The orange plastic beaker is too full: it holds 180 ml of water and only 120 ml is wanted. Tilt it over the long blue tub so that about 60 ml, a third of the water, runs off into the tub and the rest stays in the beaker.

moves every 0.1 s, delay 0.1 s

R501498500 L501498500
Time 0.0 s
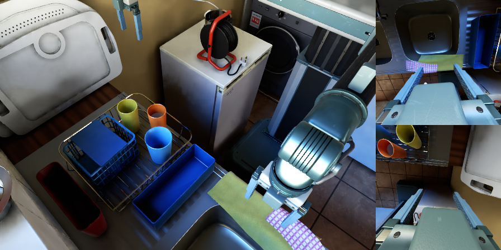C553 R447645461500600500426500567080e472582468 L541645301500600500426500567080e558582320

R503498497498500502500 L501498500498500502500
R507498491495499504500 L500498499495500504500
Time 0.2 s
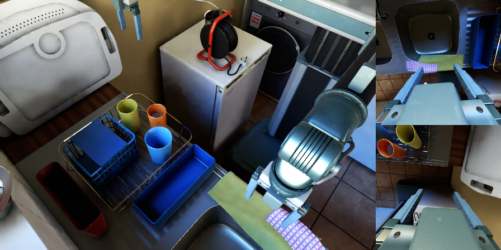C553 R447645461500600499426500567080e472582468 L540645301500600499426500567080e558582320

R512496484491498507500 L500497499492500508500
R516494478487497509500 L499494498489500511500
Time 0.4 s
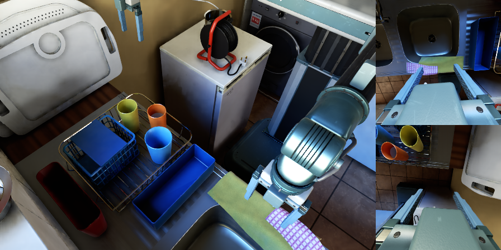C553 R448645459496600495425501566080e474582468 L540645301496600495426500567080e560582322

R518491474485497511500 L499491497487500512500
R519488473484497512500 L498488497486500513500
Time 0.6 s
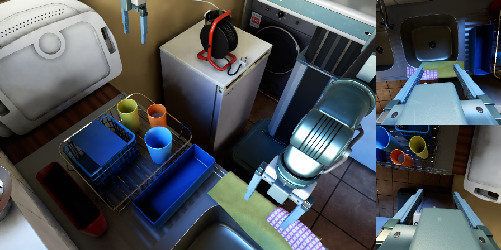C553 R452644454490598484424502565080e481582469 L540644300487598486426500567080e564582326

R518486472484496512500 L498486497486500513500
R518483472484496511500 L498484497486500513500
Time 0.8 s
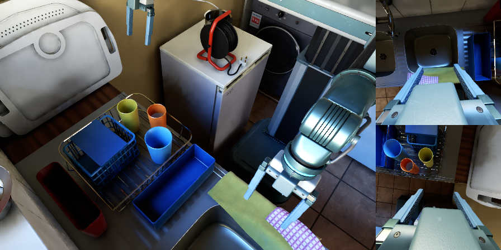C553 R455641448482595473422503563080e490582470 L539641300478595476426500567080e569582332

R519480473485497511500 L498481497486500513500
R519478473485497511500 L498478497486500513500
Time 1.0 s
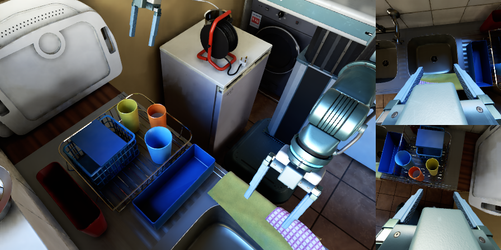C553 R459638442475589462420503560080e498582471 L538638299470589467426500567080e574582337

R519475473484497511500 L499475498485500513500
R518473473484497512500 L499473498485500513500
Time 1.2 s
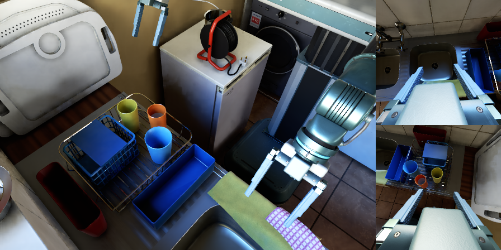C553 R463633436469582452419503558080e505582472 L538633298462582458426500567080e578582342

R519470474484496512500 L498471498486500513500
R520468474484496512500 L498470497486500513500
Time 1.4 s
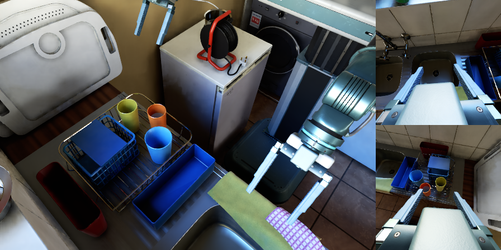C553 R467628430464573442417503556080e512582473 L537628298454574450426500567080e582582347

R520467474484497511500 L499472498488500511500
R520465474484497511500 L500477499490500509500
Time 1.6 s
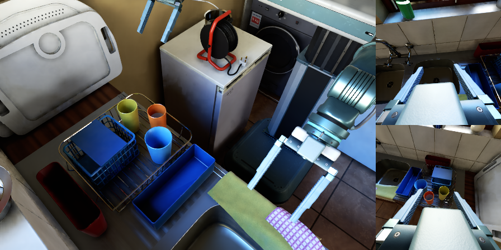C553 R471621424460563434415502553080e519582473 L537622297448564443426500567080e586582350

R517467478486497510500 L500484500494500506500
R514474483489497508500
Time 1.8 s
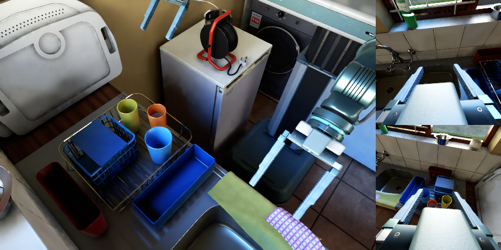C553 R475614419457552426414501551080e525582473 L536618297445557440426500567080e588582353

R509483490493498505500
R504491496
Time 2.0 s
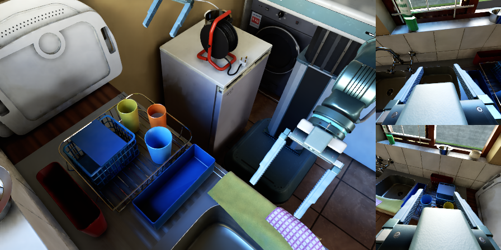C553 R477610415456545422413500550080e529582472 L536617297444556439426500567080e589582354

hold
hold
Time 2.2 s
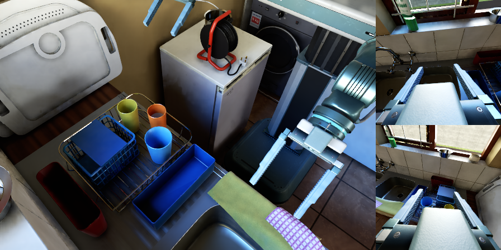C553 R477609415455543422413500550080e530582472 L536617297444556439426500567080e589582354

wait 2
L502498501
R502498502 L502498501499500500500
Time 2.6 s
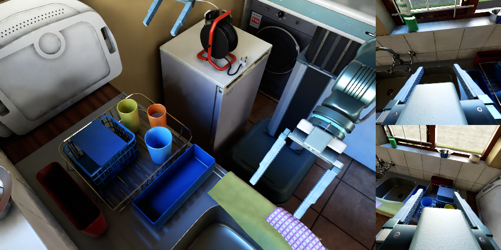C553 R477609415455543421413500550080e530582472 L536617297444556439426500567080e589582354

L502498501
hold
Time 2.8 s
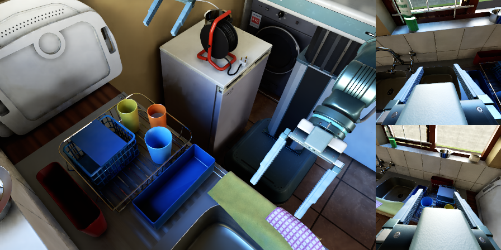C553 R478609415455543421413500549080e530582472 L537617297444556439426500567080e589582354

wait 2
R501500500 L501500501
R501503500 L501503501
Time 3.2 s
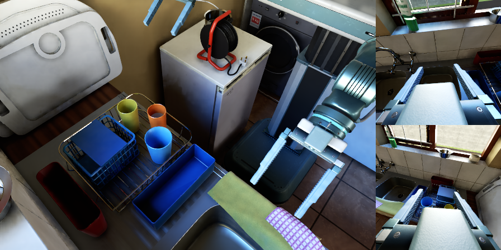C553 R478609415455543421413500549080e530582472 L537617297444556439426500567080e589582354

R501506501e501508500 L501507501e501508500
R502510501e501512500 L501511501e501512500
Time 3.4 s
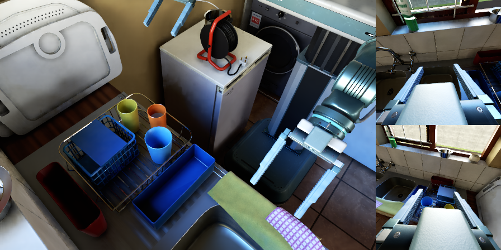C553 R478610415455543421413500550080e530582472 L537618297444556439426500567080e589582354

R502515501e501516500 L501515501e501516500
R501519501e500520500 L502518501e500520500
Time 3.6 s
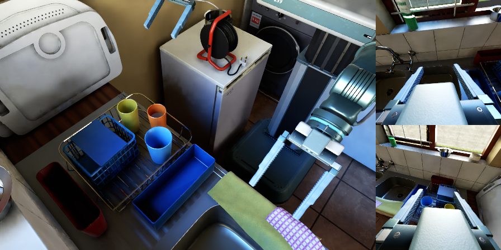C553 R478612415455543421413500550080e530585472 L537620297444556439426500567080e589585354

R501522501e499521499 L501522500e500521499
R501525500e499522499 L501525500e499522498
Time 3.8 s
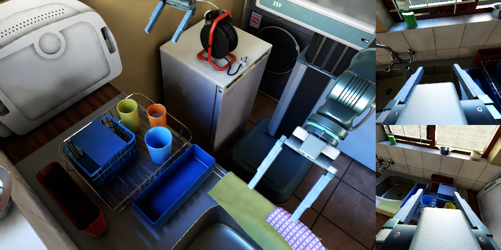C553 R478616415455543422413500550080e530589472 L537624297444556439426500567080e589589354

R501527500e499522498 L501527501e498522498
R501525501e499522499 L501526501e499522499
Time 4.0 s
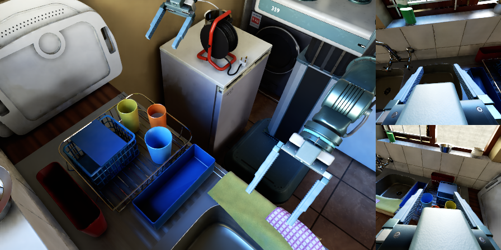C553 R478621415455544422413500550080e530594472 L537629297444556439426500567080e589594354

R501524501e500522500 L501525501e499522499
R501523501e500522500 L501524501e500522499
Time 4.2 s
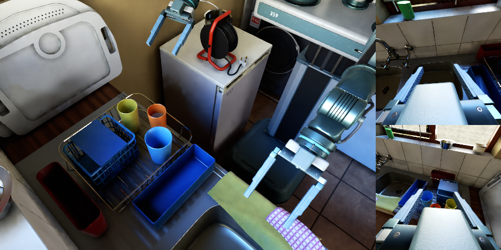C553 R478627415456544422413500549080e530599472 L537635297445557439426500567080e589599354

R501524500e500522499 L501525501e500522499
R501524501e500522500 L501524501e500522499
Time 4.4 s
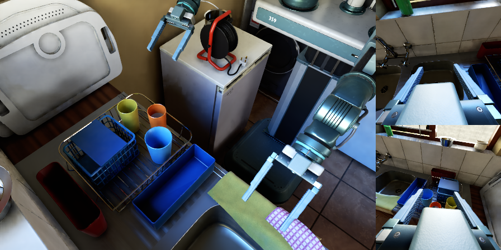C553 R478632415456544422413500549080e530604472 L537640297445557439426500567080e589604354

R501524501e500522500 L501524500e500522499
R501524501e500522500 L501524500e500522499
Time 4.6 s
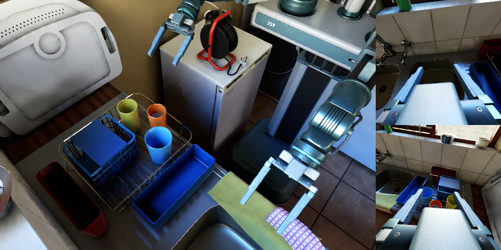C553 R478637415456544422413500549080e529609472 L537645297445557439426500567080e589609354

R501524501e500522500 L502524501e500522499
R501524500e500522500 L502524501e500522500
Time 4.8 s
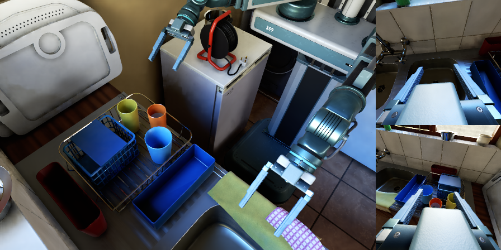C553 R478642415456545422413500549080e529614472 L537650297445557439426500567080e588614353

R501524501e501522500 L501524501e500522499
R501524501e501522500 L501525500e499522499
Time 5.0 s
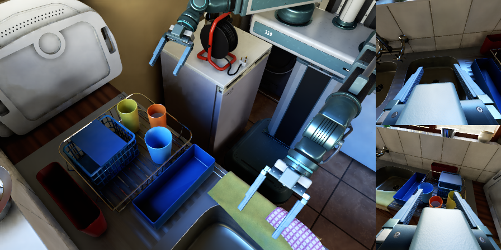C553 R478647415456545422413500549080e529619472 L537655297445557439426500567080e589619354

R501524501e501522500 L501525501e499522499
R501523500e501522500 L501524501e500522500
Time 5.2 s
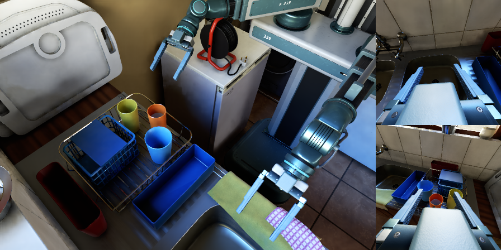C553 R478652415456545422413500550080e529624472 L537660297445557439426500567080e589624354

R501523500e501522500 L501524501e500522500
R502523501e501522500 L501523500e500522500
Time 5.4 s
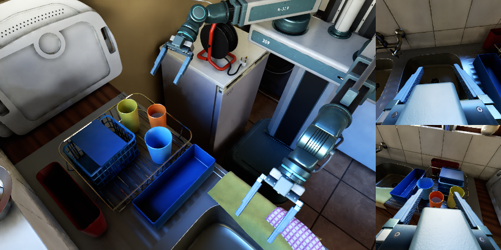C553 R478657415456545422413500550080e529629472 L537665297445557439426500567080e589629354

R502524501e501522500 L501524500e500522499
R501523501e500522500 L501523501e500522500
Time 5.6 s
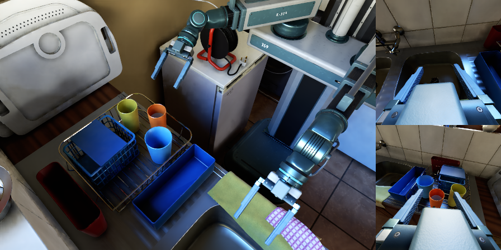C553 R478662415456544422413500549080e530634472 L537670297445557439426500567080e589634354

R500523500e500522500 L501523501e500522500
R501524501e500522500 L501524501e499522499
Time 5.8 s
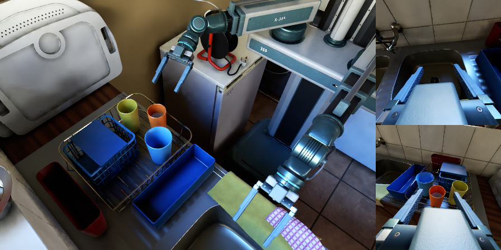C553 R478667415456544422413500549080e530639472 L537675297445557439426500567080e589639354

R501524501e500522500 L501525500e499522499
R501523501e500522500 L501524500e499522499
